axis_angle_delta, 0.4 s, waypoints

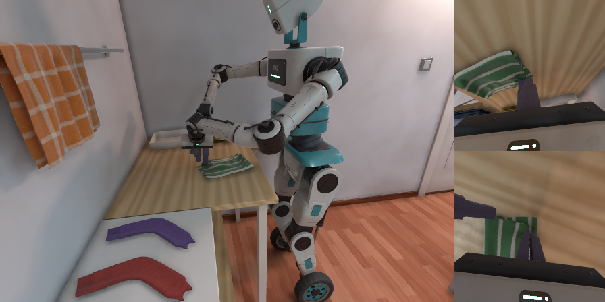R 474 -93 806, 11 17 -98, 14 -98 -15, 4. L 508 -11 867, 2 -58 -81, 100 -6 7, 0. Base. Camera 518 985 1322, -13 -91 -40, -98 17 -6

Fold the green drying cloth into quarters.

right position: 0.1 -1.5 0.0; rotation: -0.99 -0.12 0.00 8.7; gripper: 4.0
left position: 0.0 0.0 0.0
base: 0.0 0.0 0.0
